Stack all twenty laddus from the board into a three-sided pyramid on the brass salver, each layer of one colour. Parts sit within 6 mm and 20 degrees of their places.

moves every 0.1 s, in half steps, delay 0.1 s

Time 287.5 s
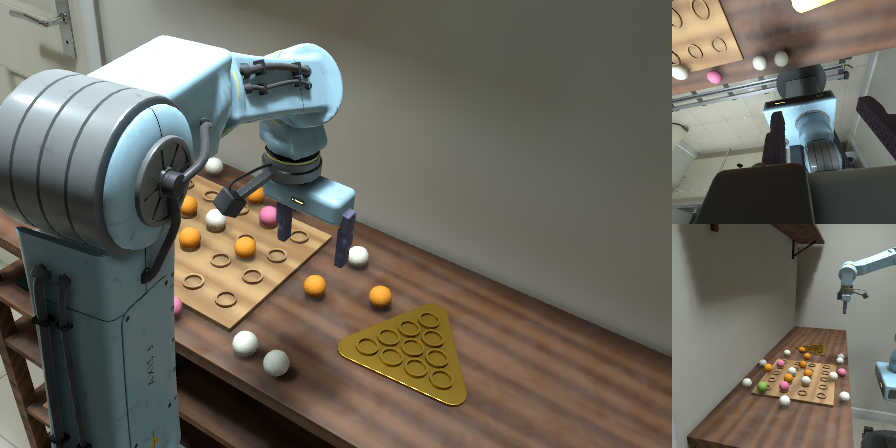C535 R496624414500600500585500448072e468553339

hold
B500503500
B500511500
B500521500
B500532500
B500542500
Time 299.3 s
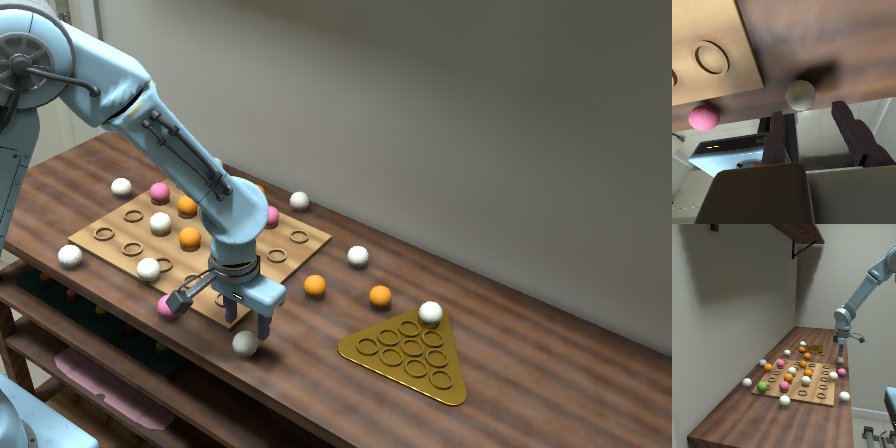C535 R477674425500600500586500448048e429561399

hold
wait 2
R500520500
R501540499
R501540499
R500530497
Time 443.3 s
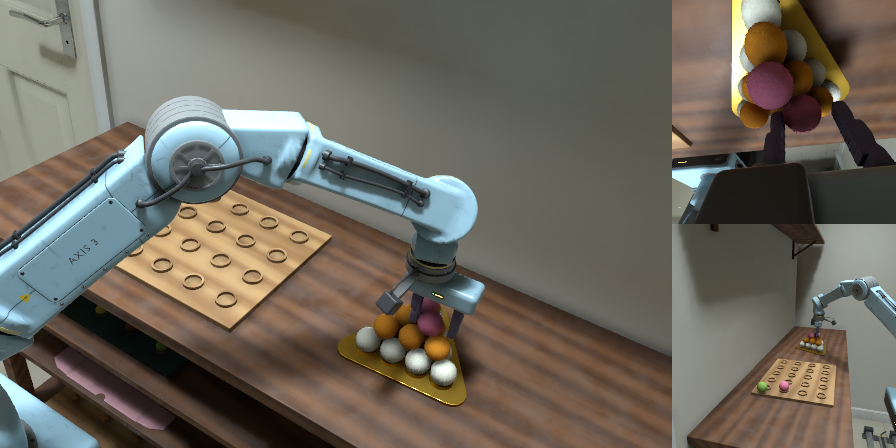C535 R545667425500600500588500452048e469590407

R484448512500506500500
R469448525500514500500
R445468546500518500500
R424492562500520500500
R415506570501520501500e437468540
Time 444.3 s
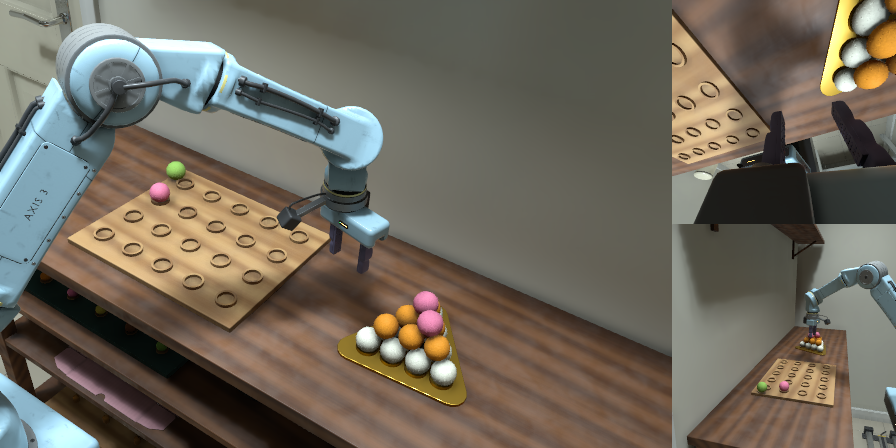C535 R512659452500600500569500428048e445575419

R412508570500516500500
R414510569501516501500
R412510570501514501500
R414510569499510501500
R413512567499506501500
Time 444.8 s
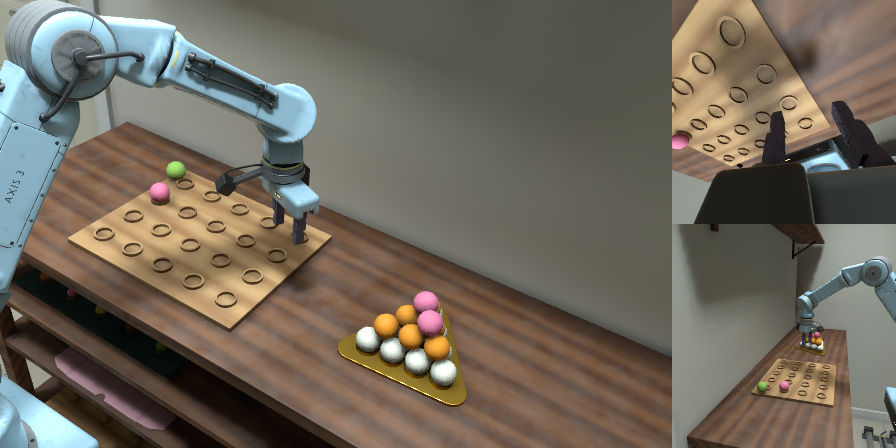C535 R488661471500600500558500418048e430572426

R413512567500504500500
R411512568
R411514568
R410514567
R413514567
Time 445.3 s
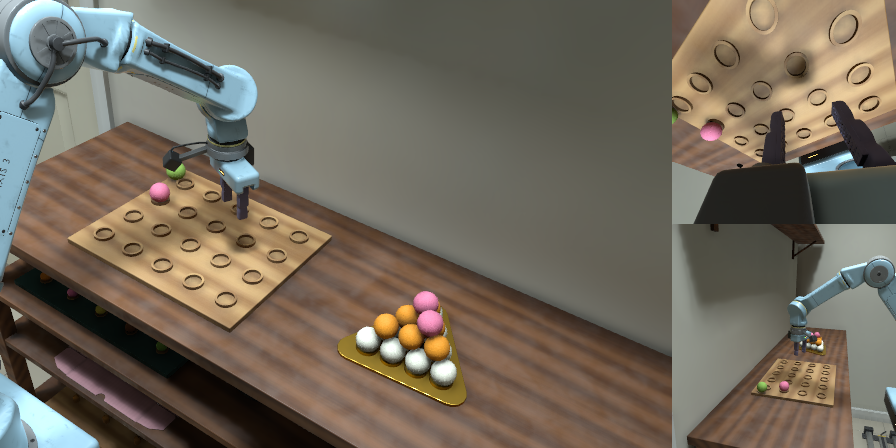C535 R464664489500600500555500417048e418573433

R414514566
R413516567e455520537
R414516566e454524538
R414516566
R424514557
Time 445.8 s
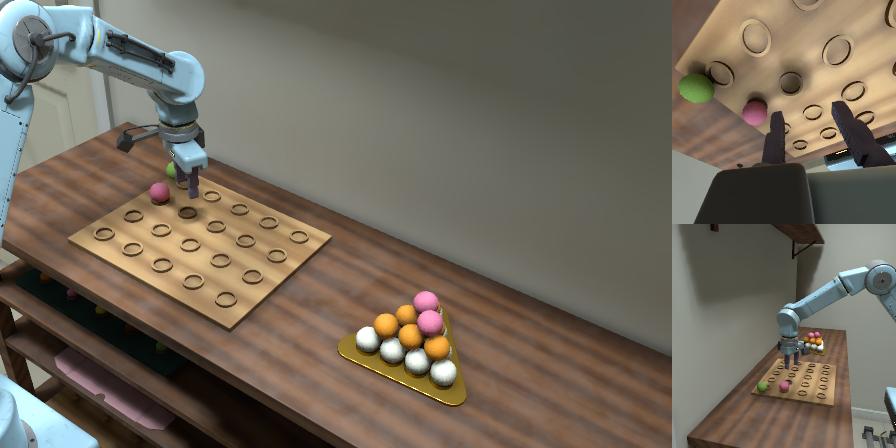C535 R440669508501600500556500417048e407578442

R436512549
R456508534
R470506524
R487502512
R496502504
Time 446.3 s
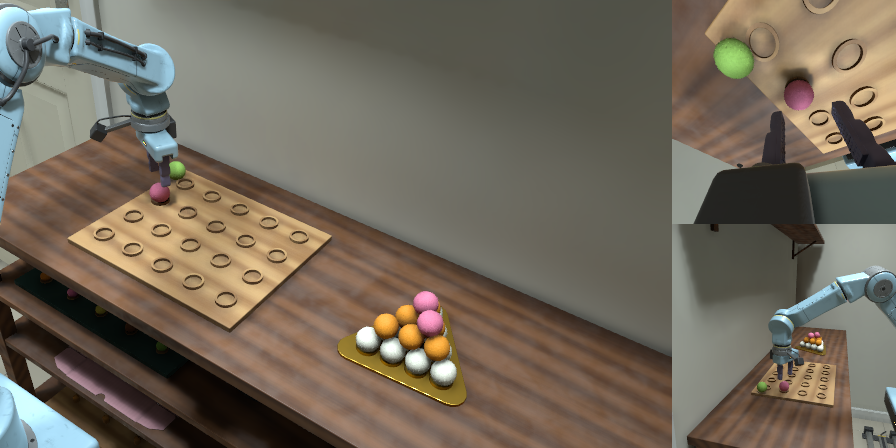C535 R427671518501600500556500417048e399583449

hold
hold
R500520500
R499538499
R500542497
R500532497
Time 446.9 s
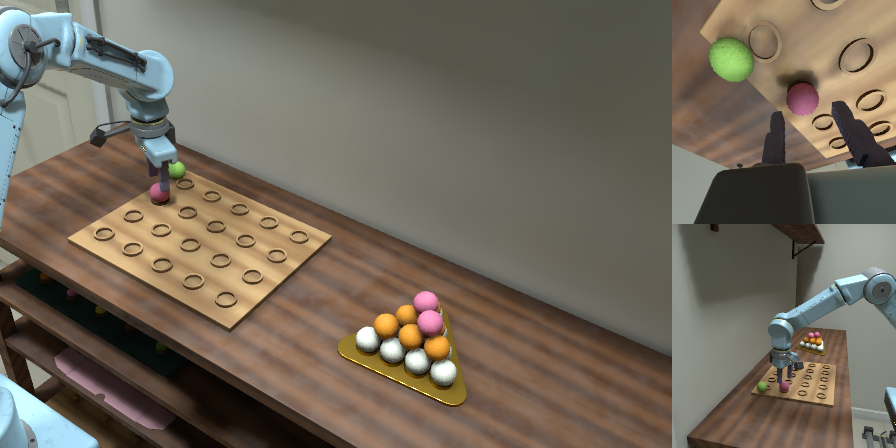C535 R426675518500600500556500417048e399585450

R501522499
R501514499
R503508497
hold
hold
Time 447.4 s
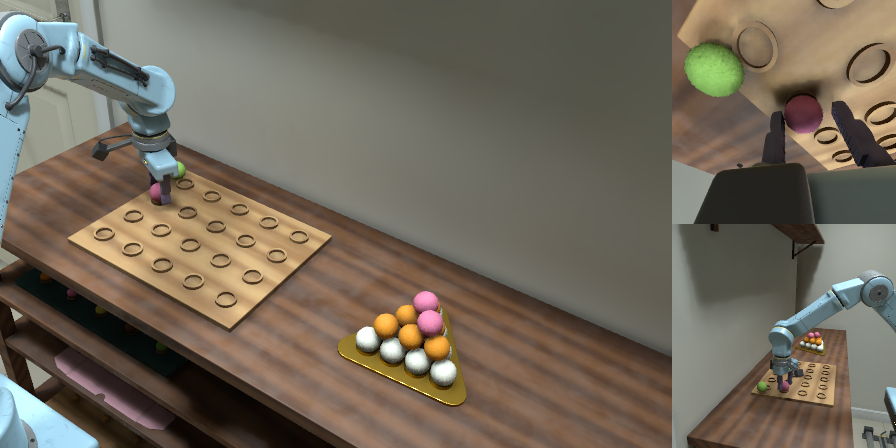C535 R427681517500600500556500417048e400587452

R500500500500500500485
hold
hold
hold
hold
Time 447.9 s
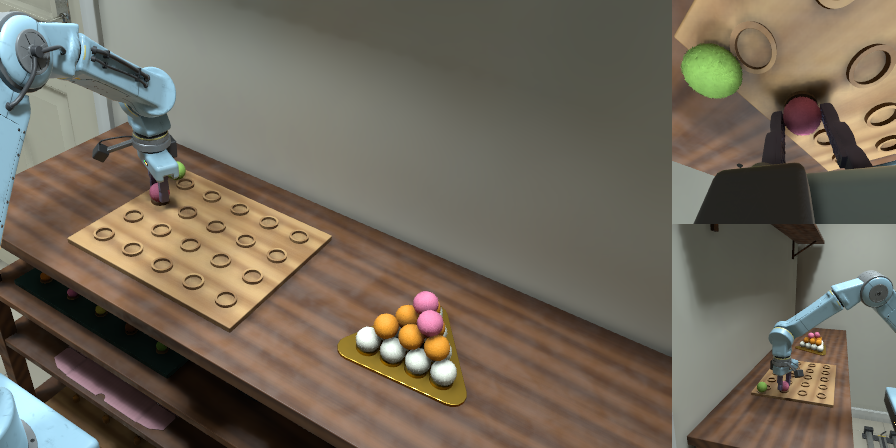C535 R427681517500600500556500417036e400587452

hold
R500482500500500500497
R501462499500502500500
R509446492500504500500
R524444482499506501500
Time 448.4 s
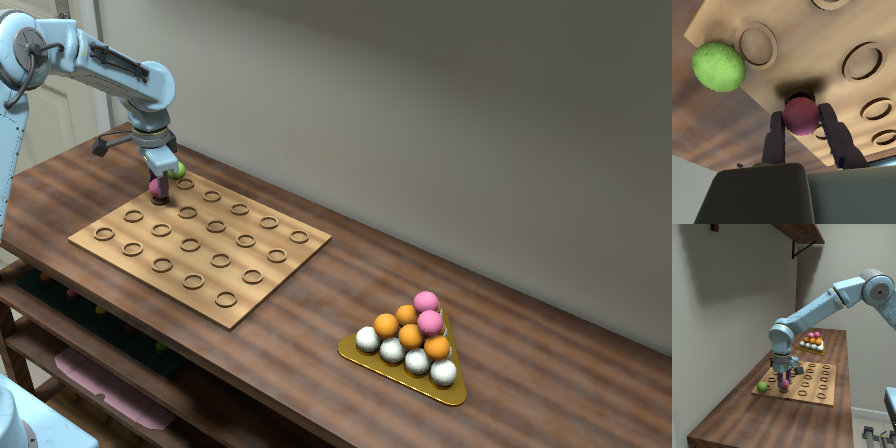C535 R427677517500600500555500417035e400585450

R550456463500508500500
R573472446500510500500
R582484438500510500500
R584486435500510500500
R583486437500510500500
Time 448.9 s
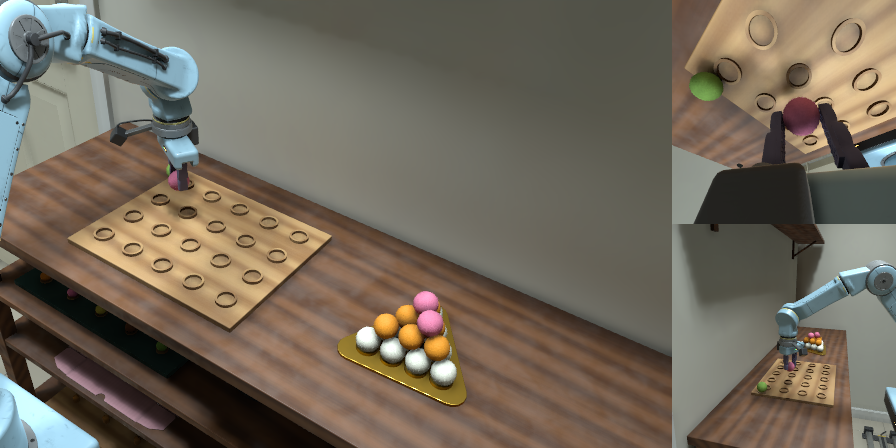C535 R442667506500600500548500413035e406577442

R586486437500510500500
R584488438500510500500
R583490437499510501500
R583488437499510501500
R583488437500510500500
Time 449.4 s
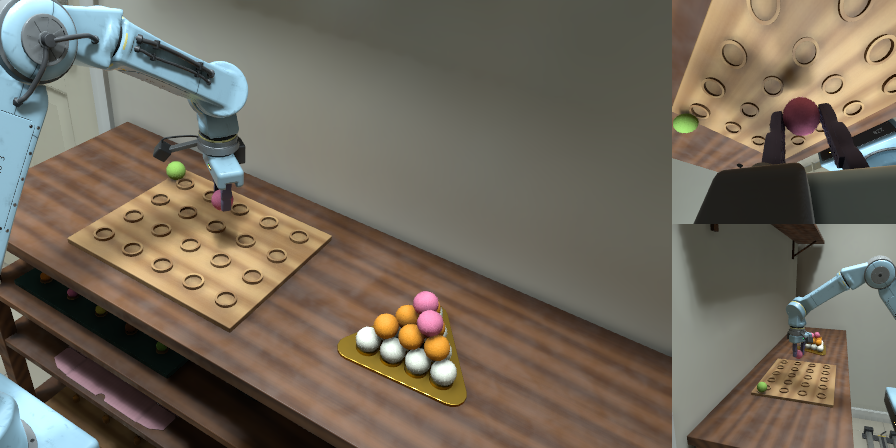C535 R465664489500600500540500408035e416573434

R584490435499510499500
R584492438499510499500e535502488
R584492438500510500500e538504488
R584490435500510500500
R584492435500510500500
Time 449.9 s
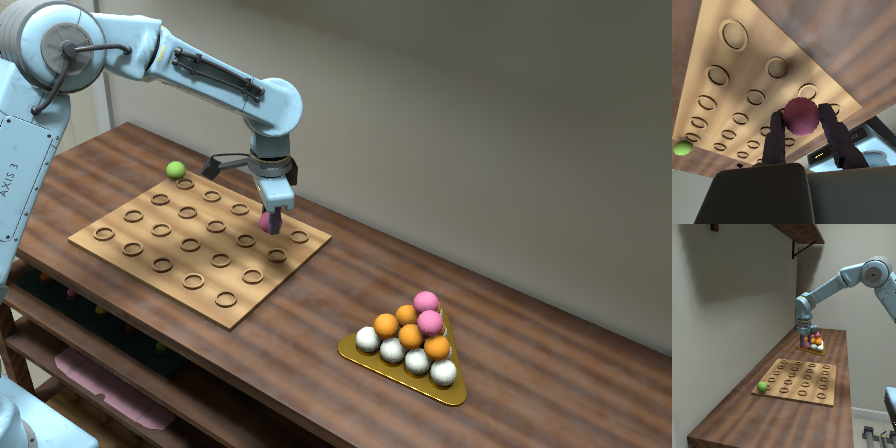C535 R485661473500600500532500405035e427573429

R584494438500510500500
R586494437501510499500
R586494437500510497500
R583494437499510499500
R583496437500510500500
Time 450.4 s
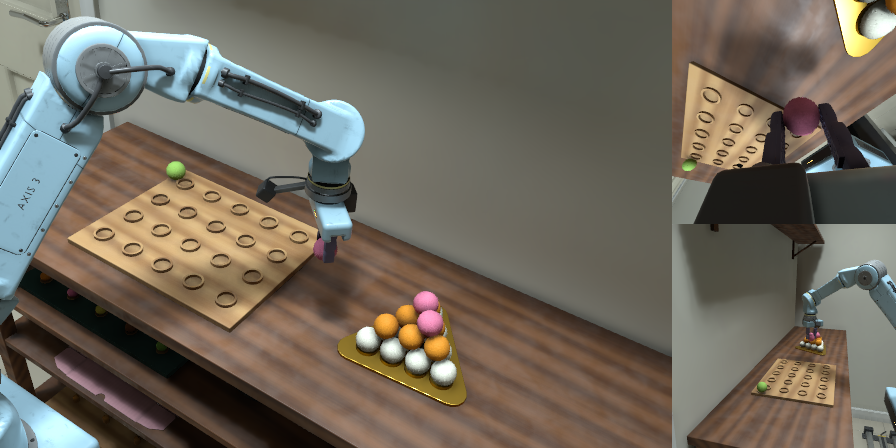C535 R511659454500600500522500403035e440576425

R583494437500510500500
R582496438500510500500
R574498445500510500500
R562498455500510500500
R544498469500508500500
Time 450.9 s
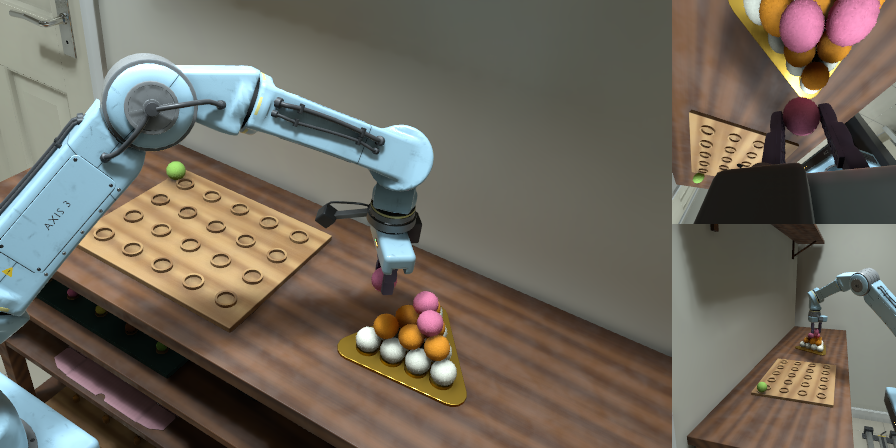C535 R533658437500600500513500401035e456584419

R530500479500506500500
R515498490500504497500
R504500496
hold
hold
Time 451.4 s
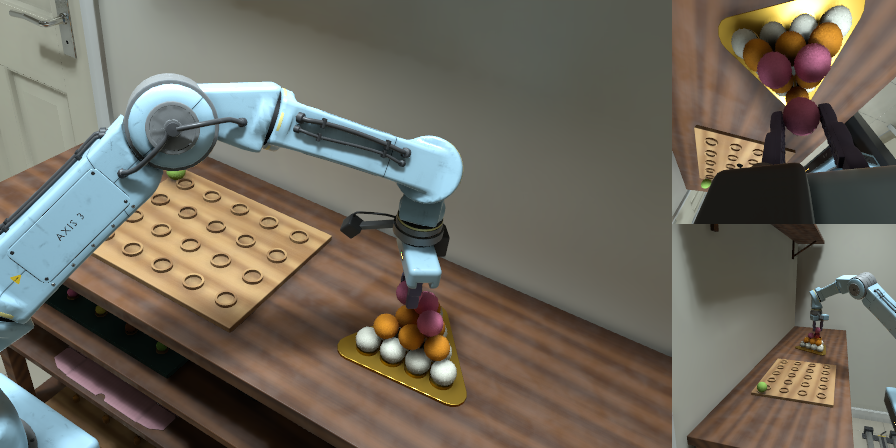C535 R540658432500600500508500400035e461587417

R499520501
R499538501
R499542501
R500530500
R500522500
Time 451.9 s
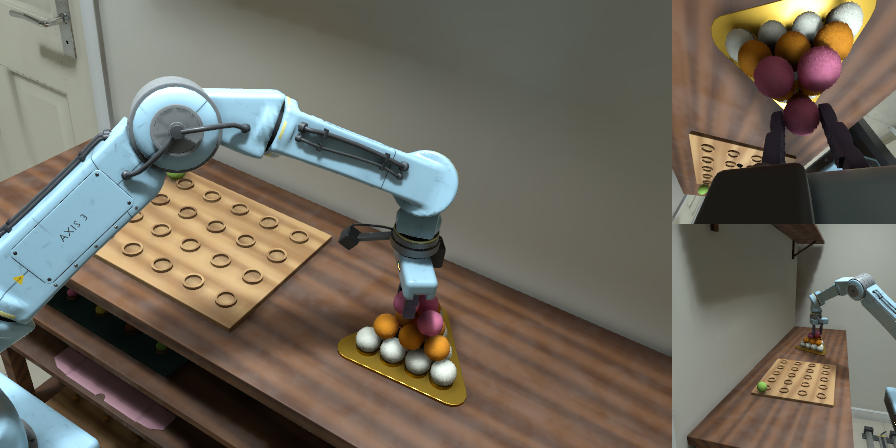C535 R540664432500600500508500400035e462588418

R500516500
R500508500
R500504500501500501513
hold
hold
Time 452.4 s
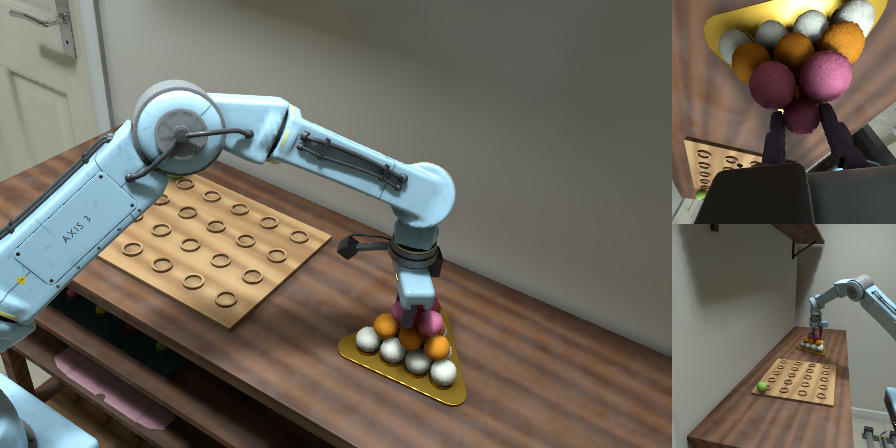C535 R540668432500600500508500400038e463590418

hold
hold
hold
R500482503
R497462505
R489450512499494499500
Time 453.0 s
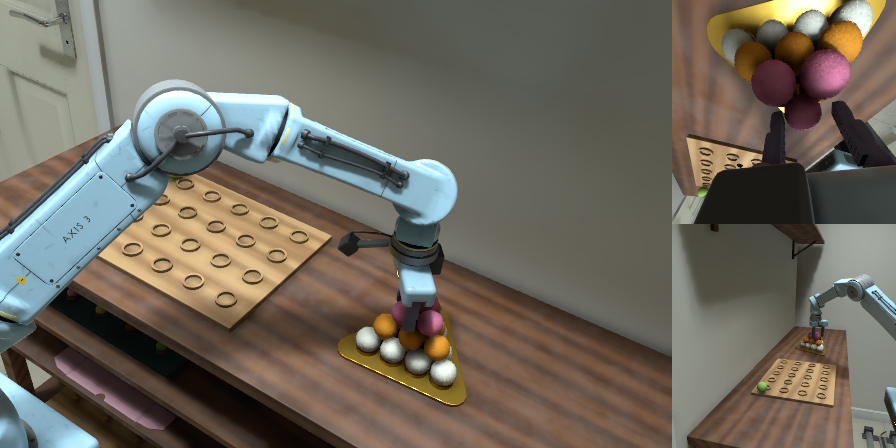C535 R540666432500600501508501400048e463589418

R476450521499488499500
R451466544500484500500
R431490564500480500500
R423504573499478501500e446478529
R424504571499480501500e449482530
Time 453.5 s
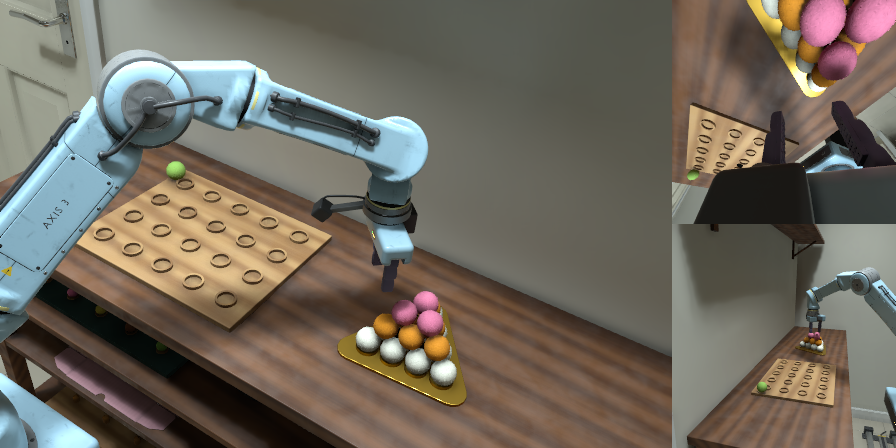C535 R528657444501600500522500402048e454582420

R424504571500480500500e449482524
R424506571500480500500
R422508572501480501500
R424508571501480501500
R426508571500482500500
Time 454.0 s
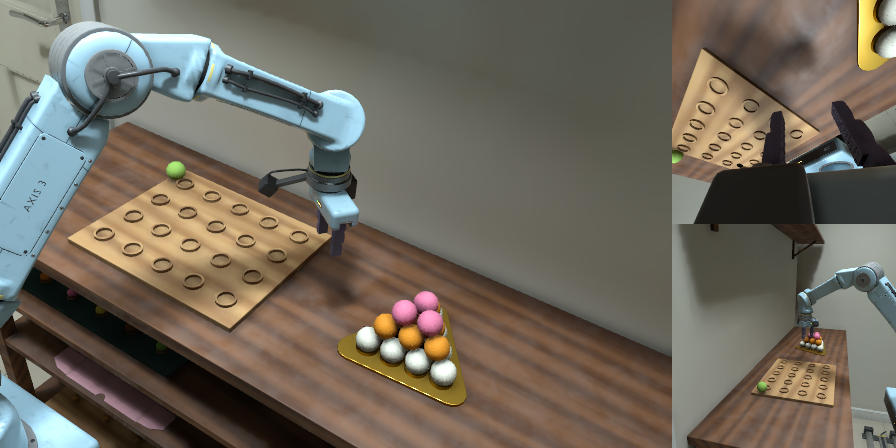C535 R509658462500600500538500408048e440578427

R423508573500484500500
R426508571500486500500
R424508571500488500500
R425512572500490500500
R426512571500492500500
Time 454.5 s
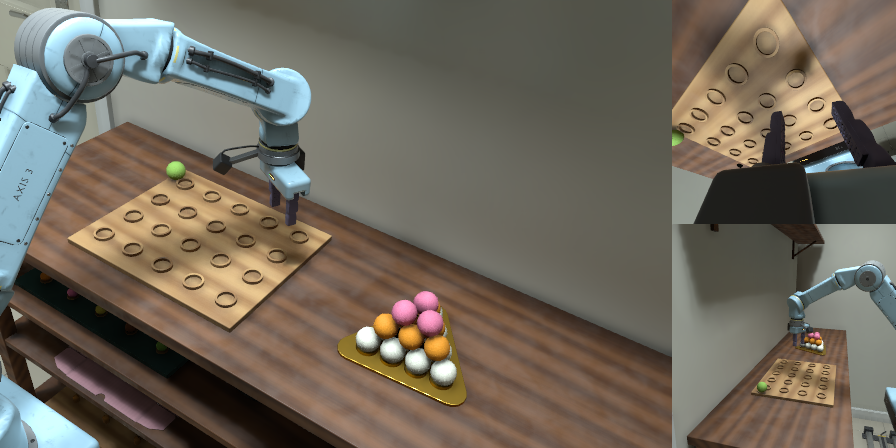C535 R486661483500600500552500415048e430577433

R426510571500494500500
R425510572
R428512572
R426514574
R426512574
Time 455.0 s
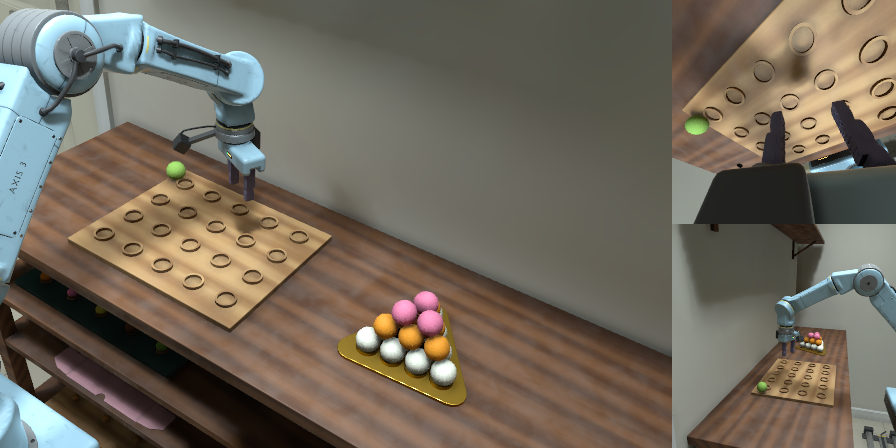C535 R466664503500600500555500416048e420580441

R428512572
R428514572
R426514574e463538543
R426514574e463542543
R429514568e469542541
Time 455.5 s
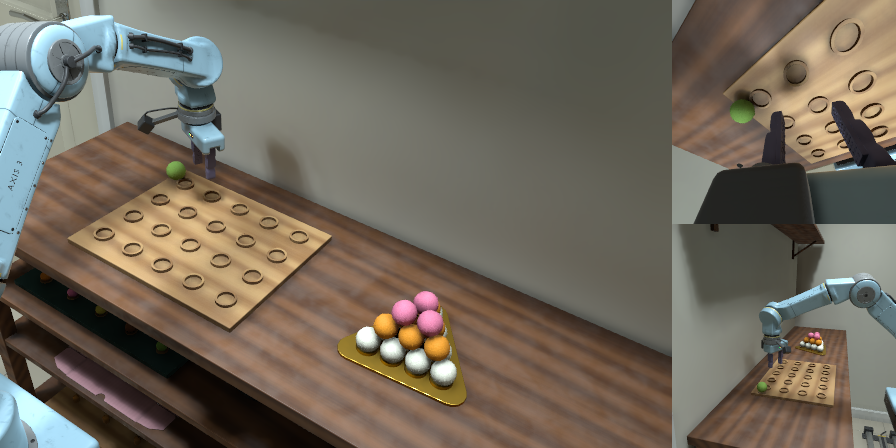C535 R445668523500600500555500416048e411589452

R438514560
R447512552
R462510539
R476506524
R488502511
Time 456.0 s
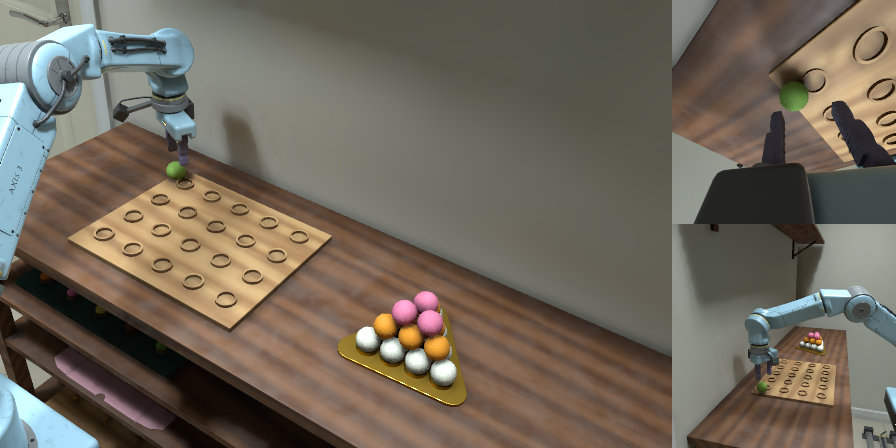C535 R431671537501600500555500416048e405599461

R496500504
hold
hold
R500520500
R497540500
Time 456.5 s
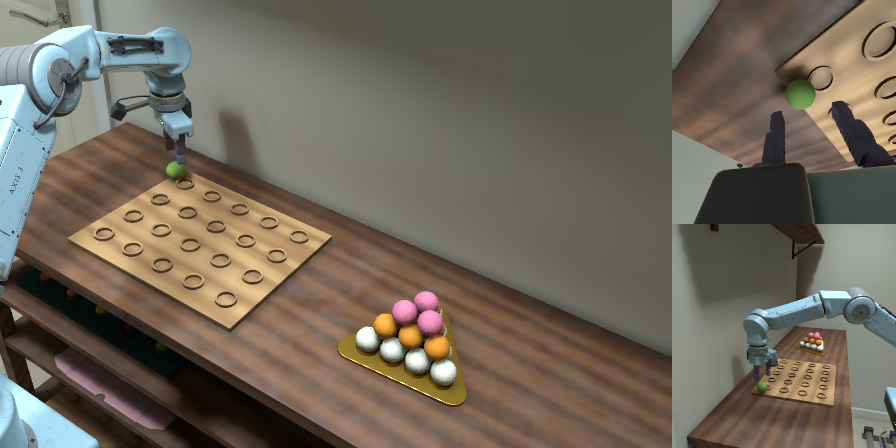C535 R430671538500600501555500416048e404600462

R497544500499500501500
R500532500
R504522499
R502516496
R500508497
